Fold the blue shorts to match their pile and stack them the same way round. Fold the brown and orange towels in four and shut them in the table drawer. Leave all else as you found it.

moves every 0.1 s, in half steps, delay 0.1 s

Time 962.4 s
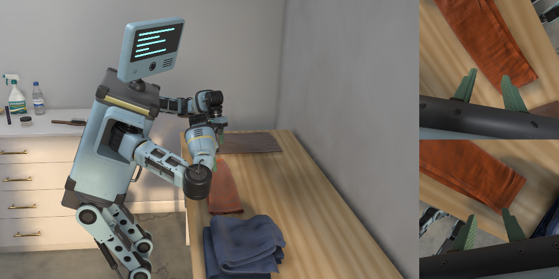C523 R504698638521597507574488434044e494674563 L514698709510598481426520564043e474680779

R500536500500500498500e513554508 L500536500e512548500
R500534500e513550508 L500532500500500498500e510546500
R500534500500500498500e511550508 L500534500e510546500
R500532500e513548510 L500530500e510544498
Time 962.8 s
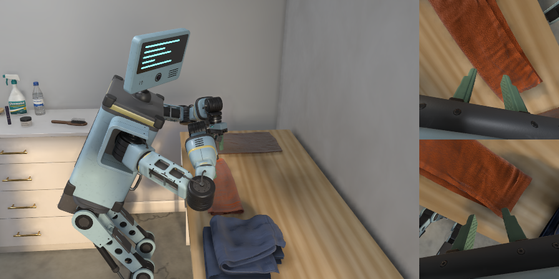C523 R504705638523597507574488434044e497686564 L514706709511598481426521564043e476690779

R500522502e515540510 L500522500500500498500e512536498
Le509516497
R502502500500500498500 L500500500
hold
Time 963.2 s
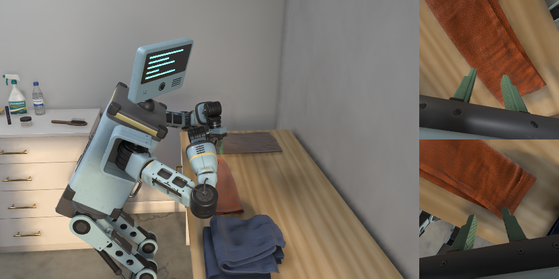C523 R504709638524597507574487434044e499691566 L514709709512598481426521564043e478695779

hold
R500502500
hold
B500498500
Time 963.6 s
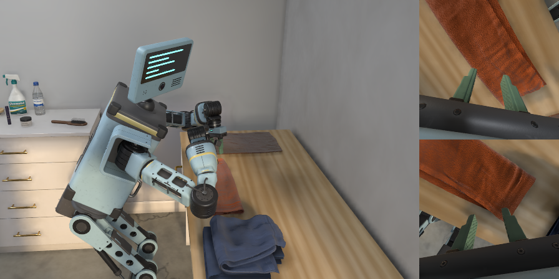C523 R504709638524597507574487434044e499691566 L514709709512598481426521564043e478695779

B500494500
B499489500
B498484500
B498479500
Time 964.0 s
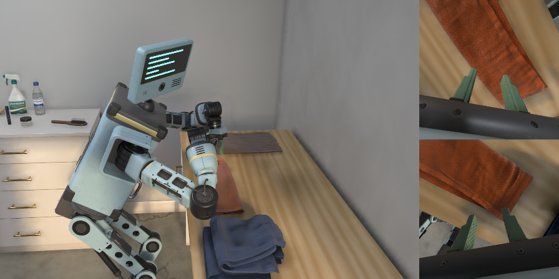C523 R504709634524597507574487434044e499691561 L514709705512597481426521564043e478695775

L500500498 B498475500
B498471500
B497468500
B497466500
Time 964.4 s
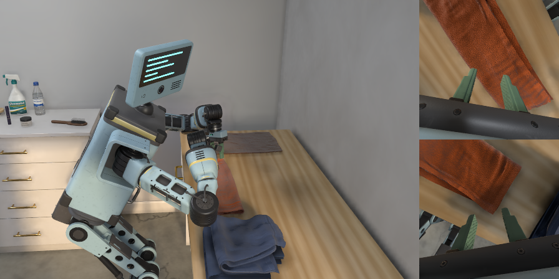C523 R504709622524597507574487434044e499691549 L514709693512598481426521564043e478695763

B497465501
B497464501
B497463500
B497463500
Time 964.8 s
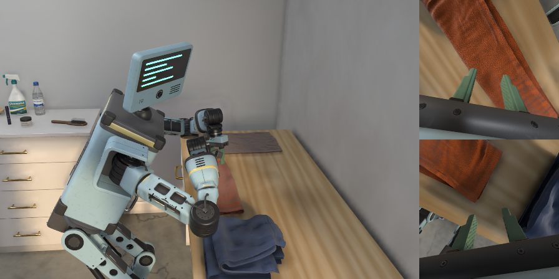C523 R504709606524597507574487434044e499691534 L514709677512598481426521564043e478695747

B497464500
B497466500
B497469500
B497472500
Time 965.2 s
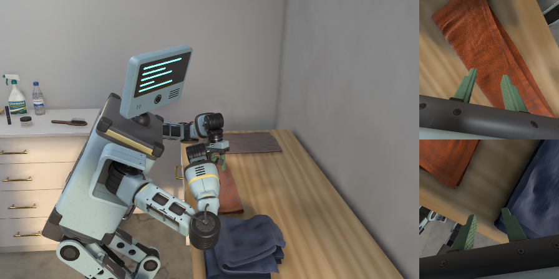C523 R505709591524597507574487434044e500691518 L515709662512598481426521564043e478695732

B498475500
B498479500
B499484500
B499489500
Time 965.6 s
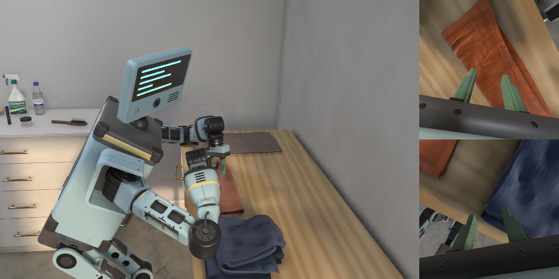C523 R505709581524597507574487434044e500691509 L515709652512598482426521564043e479695723

B499494500
hold
hold
hold
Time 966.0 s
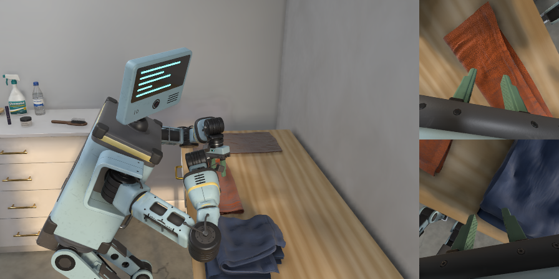C523 R505709580524597507574487434044e500691507 L515709651512598481426521564043e478695721

hold
hold
hold
hold
R501506518504510501500e508494511 L508506485504510503500e514486490
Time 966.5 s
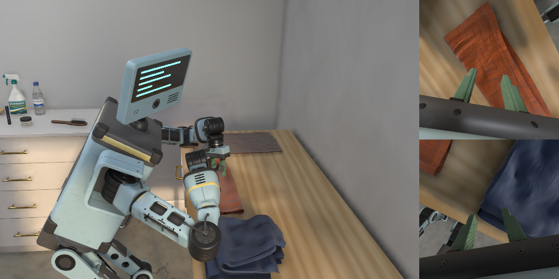C523 R505709580524597507574487434044e500691508 L515709651512598481426521564043e478695721

R504512537508520499500e517486523 L519512471507520505500e527472480
R505514545508524499500e520482529 L522514465509524505500e533466473
R505514545508524499500e520482529 L522514465509526505500e531466470
R505514545508524499500e518482529 L521514467509526505500e531464470
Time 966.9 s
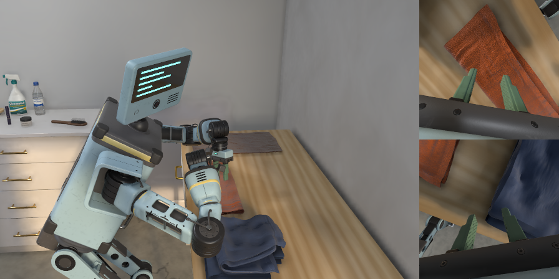C523 R506712588525596508564490423044e504687513 L518712645506599485436515575043e485688716

R503516543510524500500e518482529 L521516467509524505500e528466466
R503514545510524500500e516480529 L522514465508524503500e528466466
R503514545510524502500e517480533 L522514465507526505500e526464462
R505514545510524500500e515480533 L521514467509526505500e527464460
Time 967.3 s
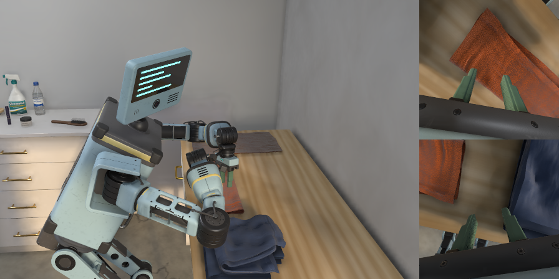C523 R506715597526596510549496413044e507683520 L523715638500600492451507587043e491680708

R505516543508524499500e515480535 L521516467509524505500e525468455
R505514545508524499500e515478537 L522514465510524504500e522478451
R505514545510524500500e513480536 L522514465509524505500e519490446
R503514543510522500500e508494538 L521514467507524505500
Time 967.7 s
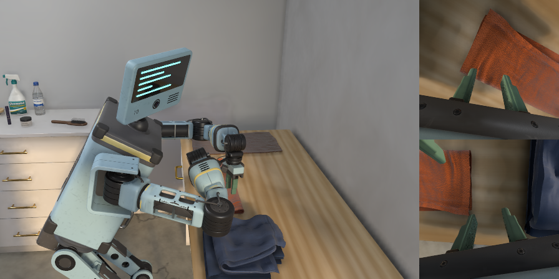C523 R507718607528595511531502405044e511679528 L528718630495600499468499595043e496675697

R503514543510524500500 L521516467507524505500
R503514545510524500500 L522514465510524504500e513484443
R504514541508522501500 L519512467510524504500e513474441
R502508527504512501500 L513506480e508480465
